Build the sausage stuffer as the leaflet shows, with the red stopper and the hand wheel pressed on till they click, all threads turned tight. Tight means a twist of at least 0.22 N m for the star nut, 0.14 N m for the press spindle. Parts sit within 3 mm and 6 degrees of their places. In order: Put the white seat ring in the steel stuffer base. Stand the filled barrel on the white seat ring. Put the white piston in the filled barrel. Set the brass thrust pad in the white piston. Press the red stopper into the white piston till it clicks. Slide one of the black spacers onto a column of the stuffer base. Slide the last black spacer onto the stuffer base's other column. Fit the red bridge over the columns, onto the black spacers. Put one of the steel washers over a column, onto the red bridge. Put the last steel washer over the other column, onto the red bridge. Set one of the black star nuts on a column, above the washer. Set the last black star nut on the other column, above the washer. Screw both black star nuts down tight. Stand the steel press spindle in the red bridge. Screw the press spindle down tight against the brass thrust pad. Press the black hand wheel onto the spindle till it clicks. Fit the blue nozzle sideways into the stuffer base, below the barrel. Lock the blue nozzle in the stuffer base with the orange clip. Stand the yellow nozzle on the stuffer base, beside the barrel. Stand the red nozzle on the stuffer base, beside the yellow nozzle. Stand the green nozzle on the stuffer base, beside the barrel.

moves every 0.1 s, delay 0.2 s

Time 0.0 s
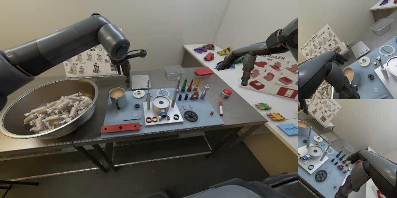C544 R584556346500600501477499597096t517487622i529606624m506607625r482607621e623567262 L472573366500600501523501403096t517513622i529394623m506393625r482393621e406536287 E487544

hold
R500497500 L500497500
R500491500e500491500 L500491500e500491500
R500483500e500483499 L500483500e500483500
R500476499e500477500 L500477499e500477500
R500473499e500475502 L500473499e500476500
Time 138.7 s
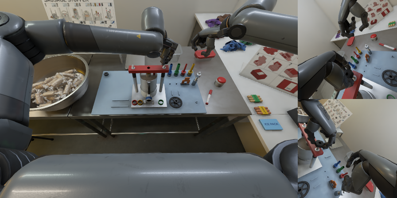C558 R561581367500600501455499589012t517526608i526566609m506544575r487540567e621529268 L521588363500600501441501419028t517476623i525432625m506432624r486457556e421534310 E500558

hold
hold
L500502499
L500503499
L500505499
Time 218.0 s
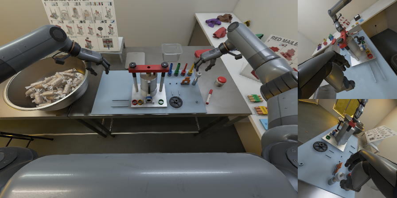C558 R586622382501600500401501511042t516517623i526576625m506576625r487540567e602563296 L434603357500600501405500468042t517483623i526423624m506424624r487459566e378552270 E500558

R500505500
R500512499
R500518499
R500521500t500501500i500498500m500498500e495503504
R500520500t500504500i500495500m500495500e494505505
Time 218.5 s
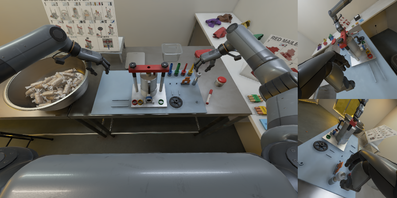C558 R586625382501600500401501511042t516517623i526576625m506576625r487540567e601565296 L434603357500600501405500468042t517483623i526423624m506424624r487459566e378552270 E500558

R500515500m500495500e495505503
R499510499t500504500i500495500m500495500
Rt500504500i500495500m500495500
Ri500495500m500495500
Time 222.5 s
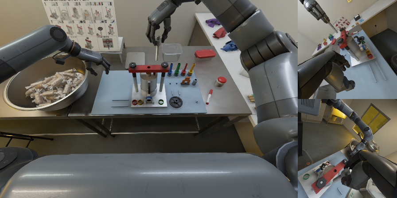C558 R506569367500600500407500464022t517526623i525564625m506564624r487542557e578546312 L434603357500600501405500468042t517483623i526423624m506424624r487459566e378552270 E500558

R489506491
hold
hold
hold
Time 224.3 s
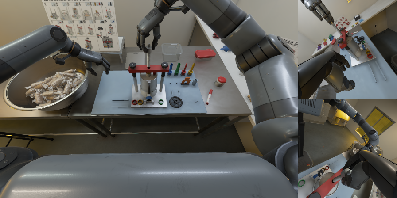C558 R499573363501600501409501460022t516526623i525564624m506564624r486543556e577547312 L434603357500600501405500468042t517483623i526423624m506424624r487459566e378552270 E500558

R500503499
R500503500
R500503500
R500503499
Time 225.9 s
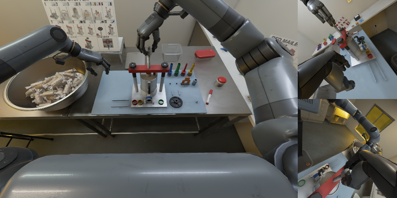C558 R499576362502600501402502478022t516526623i525564624m506564624r486543556e585549309 L434604357500600501405500468042t517483623i526423624m506424624r487459566e378552269 E500558

R500500500501550501500
R500500500501550501500
R500500500501550501500
R500500500501550500500
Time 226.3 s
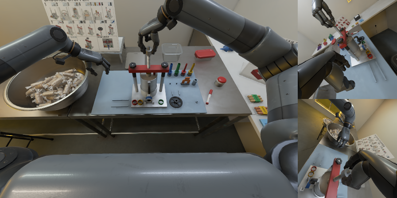C558 R499576363501600501413500549022t516526623i525564625m506565625r486543556e595548304 L434603357500600501405500468042t517483623i526423624m506424624r487459566e378552270 E500558

R500500501501550500500
R500501501501550500500t503512497i499493498m500493497
R501500500501550500500t501504499i500498499m500498499
R501500500501543500500t500499500i500501500m500501500e471495514
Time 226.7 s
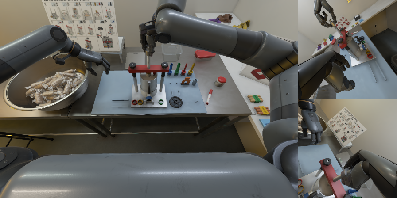C558 R499576363501600501459499591022t516527623i525565625m506565625r486543556e592547306 L434603357500600501405500468042t517483623i526423624m506424624r487459566e378552270 E500558

R500500501500507499500i500501500m500501500
R500500500500468498500t500498500i500502500m500502500
R502501499499448499500t500498500i500502500m500502500
R503500499499444500500t500496500i500505500m500505500r500499502e528501484
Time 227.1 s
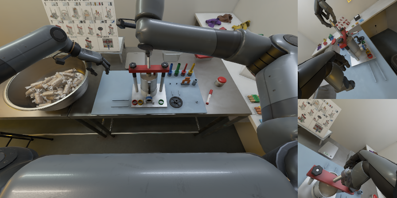C558 R499576363501600501498499600026t516524623i525566625m506567625r486543556e588546308 L434604357500600501405500468042t517483623i526423624m506424624r487459566e379552270 E500558

R502500500499445500500t500497500r500499505
R499499501499446500500t501499500r500499505
R498500501499446500500r500499505
R498499500499445500500t501502500i500498500m500498500r500498506
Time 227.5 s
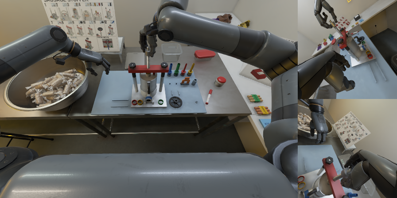C558 R499577363502600501427500568034t516521623i526571625m506572625r487542560e594547304 L434603357500600501405500468042t517483623i526423624m506424624r487459566e378552270 E500558

R500499500499445500500t500505500i500495500m500494500
R501499500499444501500
R500499500499443500500t500504500i500495500m500494500
R499499500499446500500t500498500i500495500m500494500
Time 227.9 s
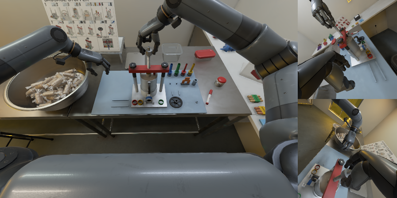C558 R499577363501600501400501495028t517524623i525568625m506568625r487540566e584549310 L434604357500600501405500468042t517483623i526423624m506424624r487459566e378552270 E500558

R498500499500481500500t500504499i500497499m500497498
R499500499500524499500t501512497i500495498m500497497r500501498e524500492
R502500499501550499500t501522495i500495498m500495497r500500497
R503500498501556500500m500495498r500500497
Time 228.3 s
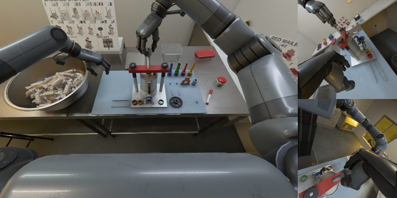C558 R499577363501600501413501451024t517522624i525565624m506563624r487540566e578548312 L434604357500600501405500468042t517483623i526423624m506424624r487459566e379552269 E500558

R500500498501556501500t504518495i499492498m500494498r500500497
R498501498500555501500t505516496i499489498m500492498r500500497
R498500498501554501500r500500497
R498500498501554501500r500500497
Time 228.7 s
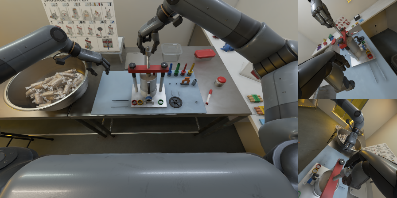C558 R499577363501600501404501529021t515527623i525567624m506563623r487540562e593547305 L434604357500600501405500468042t517483623i526423624m506424624r487459566e378552270 E500558

R498501498501555501500
R498501499501556500500m500494497r500501497
R497500499502543500500
R497500499502521500500
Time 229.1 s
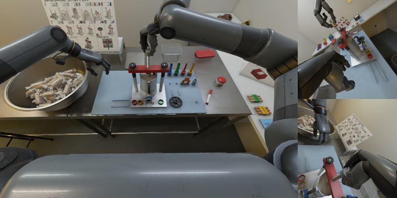C558 R499576363501600501453500588021t515527623i525566625m506562624r487540559e591545306 L434604357500600501405500468042t517483623i526423624m506424624r487459566e378552270 E500558

Rt506518495i499491497r500501499
hold
R499500500500500500500
hold
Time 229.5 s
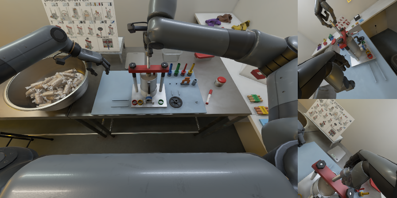C558 R499577363501600502480498598021t515526623i525566625m506562623r487542557e589545307 L434604357500600501405500468042t517483623i526423624m506424624r487459566e378552270 E500558

hold
hold
hold
R497500500500522500500t502510498i499494499m500497499
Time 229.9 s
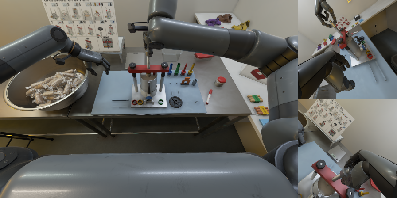C558 R500577363500600501480499598021t517527623i525566625m506562623r487542557e589545307 L434604357500600501405500468042t517483623i526423624m506424624r487459566e378552270 E500558

R496499500500537500500t500501500i500499500m500499500
R495499500501508499500t500499500i500501500m500501500
R496500500500468499500t501499500i500502500m500502500e521500491
R498500499499448500500t501499500i500503500m500502500e531500484
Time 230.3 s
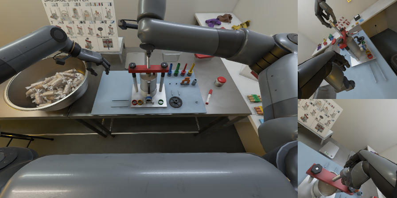C558 R499577363501600501504499600024t515524624i525567625m506563624r487542557e584545310 L434604357500600501405500468042t517483623i526423624m506424624r487459566e378552270 E500558

R501500498499445500500t501499500i500503500
R501500499500445500500t500496500i500504500m500506500r500499503
R500500500500445501500t500498500m500507500r500499505
R499499500499446500500m500507500r500500506
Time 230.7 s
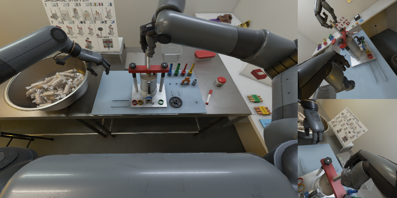C558 R499577363502600501432500574030t517522624i526570625m506567624r487542557e594545304 L434604357500600501405500468042t517483623i526423624m506424624r487459566e378552270 E500558

R500499500499446500500t500504500i500497500m500499501r500499508
R500499499499445500500t500507500i499494500m500496501
R501500499500445500500i499494500m500495500r500499503 L501500500
R500499500500444500500t500501500i499493500m500494500
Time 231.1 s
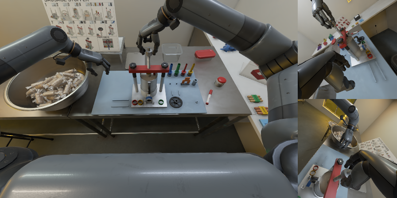C558 R499577363501600501400501503029t517524624i526569625m506571625r487540566e589548308 L434604357500600501405500468042t517483623i526423624m506424624r487459566e378552270 E500558

R498499500499446499500i500496500m500494500
R497500500499480499500i500498499m500494499 L498500500
R499500500500524499500t500507499i500495499m500499499e524499492
R502500499501550499500t501517496i500494498m500497498r500500497
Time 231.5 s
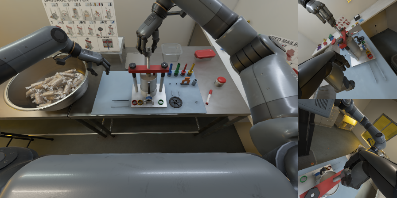C558 R499577363500600501417500445025t517522624i525565625m506564625r487540567e573548313 L434604357500600501405500468042t517483623i526423624m506424624r487459566e379552269 E500558

R503500497501556500500t502523494i499491498m500495498
R501501497501556500500t505522494i499490497m500494498r500500497
R499501498501555500500t506519495i499488497r500500497
R498501498501554500500i499487496m500494497r500500497
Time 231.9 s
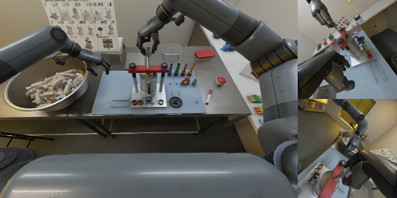C558 R498577363501600501402501518021t514527623i525566625m506563624r487540564e590547306 L434604357500600501405500468042t517483623i526423624m506424624r487459566e377552270 E500558

R499501498501554501500r500500497
R499501498501554501500t506519495m500495498r500500497
R498501498501556500500t506518495i499488497
R497501498501557500500t503509498i499494498m500498499r500500499e472495516
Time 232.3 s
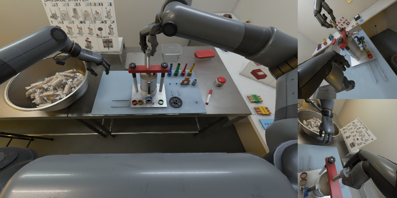C558 R499577363500600500443500582020t514527623i525566625m506562623r487540560e594544304 L434604357500600501405500468042t517483623i526423624m506424624r487459566e378552270 E500558

R497500499502557500500t499500500i500499500m500500499r500500502
R497500499502528499500t500499500i500501500m500501500
R497500499501484498500t501498500i500502500m500501500
R499500499499454499500t501498500i500502500m500501500e529500485
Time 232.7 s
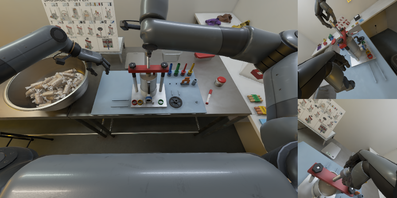C558 R499577363500600501507499600024t513525624i525567625m506564624r487540560e584542310 L434604357500600501405500468042t517483623i526423624m506424624r487459566e378552270 E500558

R501500498499445500500t501498500i500504500m500502500
R501499499500444500500t502496500i501506500m500506500r500500502
R500500499500445500500t502498500i500504499m500507500r500500504
R500500500499446500500t502499500r500500504
